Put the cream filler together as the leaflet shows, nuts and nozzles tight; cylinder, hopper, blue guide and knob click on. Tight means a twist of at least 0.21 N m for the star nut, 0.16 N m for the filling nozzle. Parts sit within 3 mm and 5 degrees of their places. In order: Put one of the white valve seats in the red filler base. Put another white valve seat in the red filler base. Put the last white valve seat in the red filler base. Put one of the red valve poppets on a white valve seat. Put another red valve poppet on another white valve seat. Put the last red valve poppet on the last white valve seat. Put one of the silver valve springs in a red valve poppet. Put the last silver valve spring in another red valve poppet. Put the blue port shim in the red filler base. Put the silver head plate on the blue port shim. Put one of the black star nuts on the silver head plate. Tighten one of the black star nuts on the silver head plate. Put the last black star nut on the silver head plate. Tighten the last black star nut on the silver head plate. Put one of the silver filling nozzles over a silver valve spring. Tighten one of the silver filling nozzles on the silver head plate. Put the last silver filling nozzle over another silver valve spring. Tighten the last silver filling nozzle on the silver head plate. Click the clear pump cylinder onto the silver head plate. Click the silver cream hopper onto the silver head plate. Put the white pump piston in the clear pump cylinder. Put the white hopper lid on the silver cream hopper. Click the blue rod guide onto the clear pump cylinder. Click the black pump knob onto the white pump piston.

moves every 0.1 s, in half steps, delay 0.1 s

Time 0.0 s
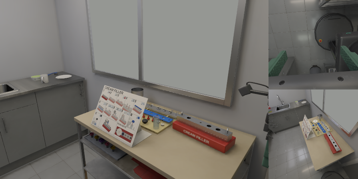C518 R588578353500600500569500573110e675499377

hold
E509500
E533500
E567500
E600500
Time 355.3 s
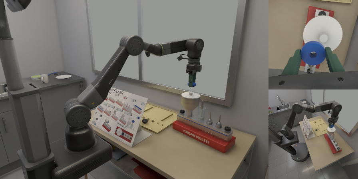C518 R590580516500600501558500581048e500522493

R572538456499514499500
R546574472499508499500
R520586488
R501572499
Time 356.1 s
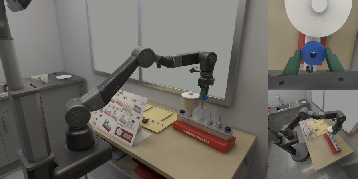C518 R602600510500600500563500577048e510534492

R496498502
R496500502500502500500
R494504503
R493510504
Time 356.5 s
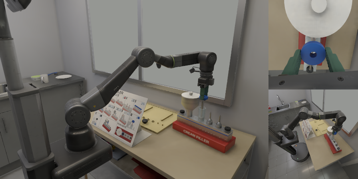C518 R601600510500600500564500577048e510534492

R494514503
R496514502
R497510500
R497506500
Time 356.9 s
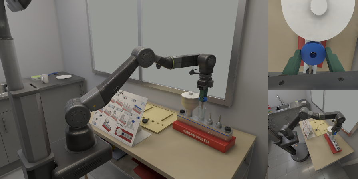C518 R601604510500600500564500577048e510534493

R496502502
R494500500
hold
R497498497
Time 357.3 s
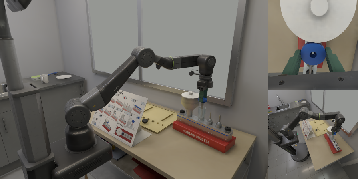C518 R601604510500600500564500577048e510534493

R499498499
R500498500
R499498501
R497498503
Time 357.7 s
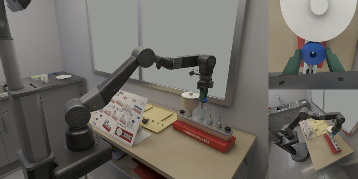C518 R601604510500600500564500577048e511534493

R494498503
R493498502
R494500500
R499502499
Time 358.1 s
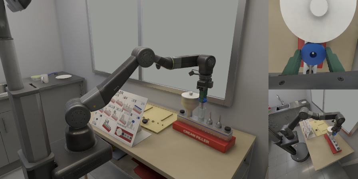C518 R601605511500600500564500577048e510534493

hold
hold
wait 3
R494498500
R493498502
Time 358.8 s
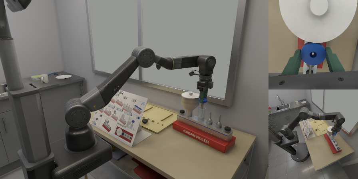C518 R601605511500600500564500577048e510534493

hold
hold
hold
R497504500
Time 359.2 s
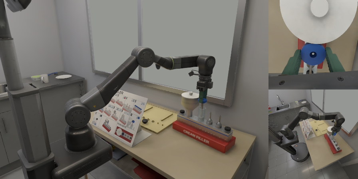C518 R601605511500600500564500577048e510534493

R497512500
R497518500
R497518500
R497518500
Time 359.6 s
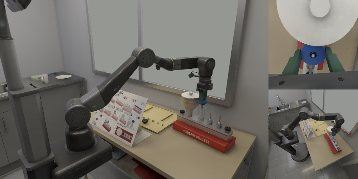C518 R601609511500600500564500577048e511534493

R496518499
R496518499
R499514499
R497510500
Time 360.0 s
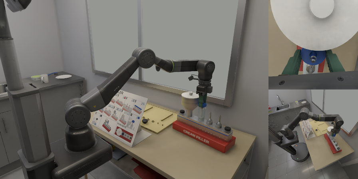C518 R601613511500600500564500577048e511535493

R497506500
R496502502
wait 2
R496500499
R497500497
R499500499
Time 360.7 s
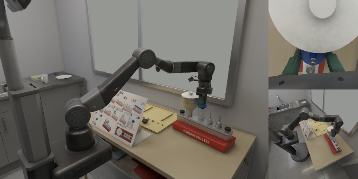C518 R601614510500600500564500577048e511535493

R500500500
R500500503
R496500504
hold
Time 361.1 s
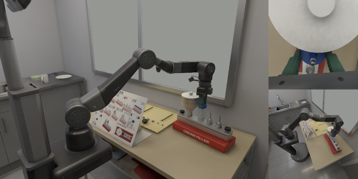C518 R601614511500600500564500577048e512536493

R493500502
R494502500
R496504499
R497504500
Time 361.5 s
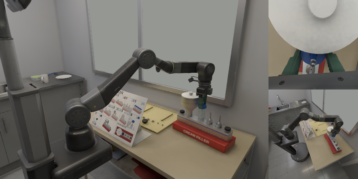C518 R601615510500600500564500577047e512536493

R496502502
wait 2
R496504502
R496508502
R496512502
R494518503
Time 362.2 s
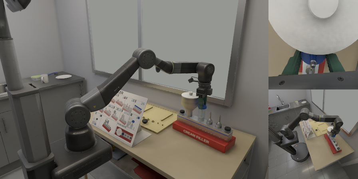C518 R601615510501600500564500577047e512536493

R494522503
R494524503
hold
hold
R494518503
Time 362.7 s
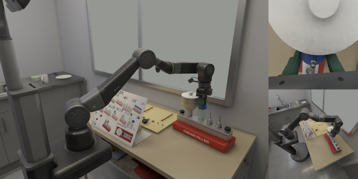C518 R601616510501600500564500577047e512536493

R494514503
R494508503
R494504503
R494498503
R494496503
R494494503
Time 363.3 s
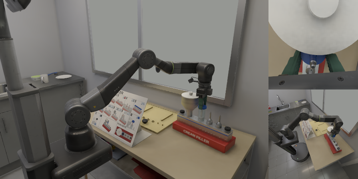C518 R601616510501600500564500577047e512536493

hold
hold
R494494503501500501514
hold
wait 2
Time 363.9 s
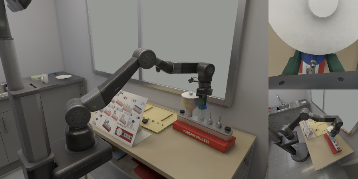C518 R601615510500600500564500576054e512536493

hold
hold
hold
hold
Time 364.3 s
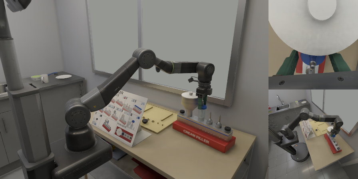C518 R601615511500600500564500577061e512536493

hold
R497482500
R497462500
R496444499
R494436500
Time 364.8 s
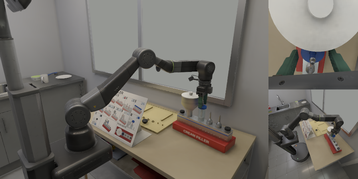C518 R601610511500600500564500577061e511534493

R493422502
R486414506
R464414515500504500500
R438428527500506500500
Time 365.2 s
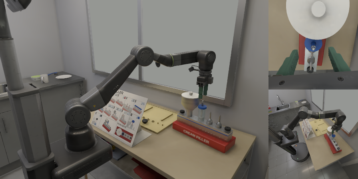C518 R599594512500600500565500576061e506529492

R416462539500508500500
R405500545500512500497
R402526545500512500500
R403536543500510500500
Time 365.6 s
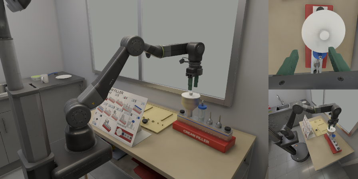C518 R582588520501600500570499571061e491515494

R405540545500510500500
R405540545500512500500
R403540543500512500500
R403538543500510500500
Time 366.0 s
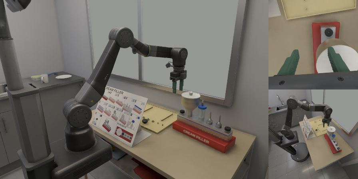C518 R562597530501600500576499565058e479507496

R405538545500510503500
R406540543501510501497
R406542543500510500500
R406540543500512500500
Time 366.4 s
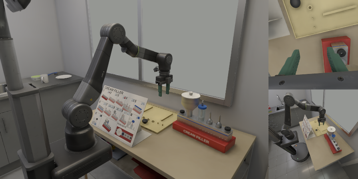C518 R542606539501600500581500559055e469503499

R411548542500510500500
R417558537501510501500
R429574532501508501500
R441586527500506500500
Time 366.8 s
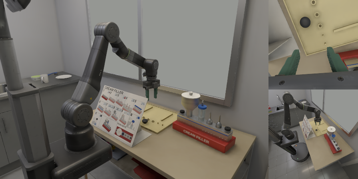C518 R523618548500600500585500553055e464504505

R458596518500504500500
R475602509
R490602502501502501500
R496594499
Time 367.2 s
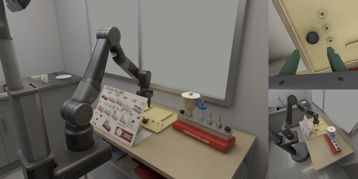C518 R516639552500600500586500551055e469512516

R499568499
R499542499
R499518499
hold
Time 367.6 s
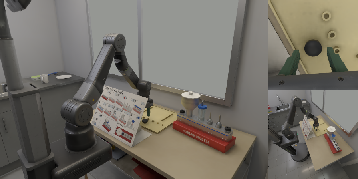C518 R516653552500600500587500550055e473518521

hold
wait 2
R500498497
R501498496
hold
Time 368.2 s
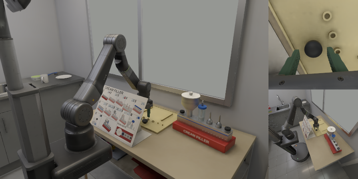C518 R516653552500600500586500550055e473518521

hold
hold
R500514497
R500528497
R500534497
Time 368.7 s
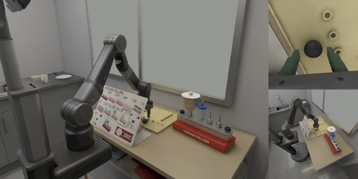C518 R516656551500600500586500550055e474520522

R500528500
R499516499
hold
hold
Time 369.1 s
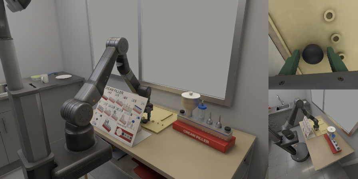C518 R516660552500600500587500550055e475522524

R500498497501500499460
R500498497500500500460
R499498499500500500460
hold
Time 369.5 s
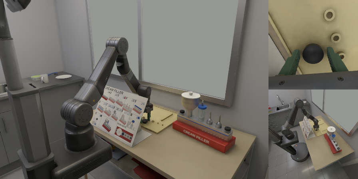C518 R516660551500600500587500550055e475522524

hold
R500500497500500500460
hold
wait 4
R499482499
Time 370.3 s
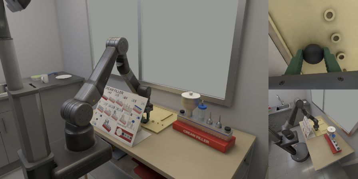C518 R516660551500600500586500550040e475522524

R499460499
R499430499
R499408499
R503394497
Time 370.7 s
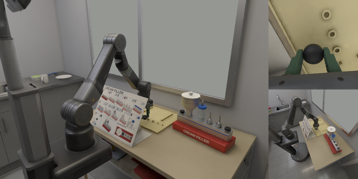C518 R516646551500600500587500550040e470514517

R508390494
R522392488
R535400481
R553410473
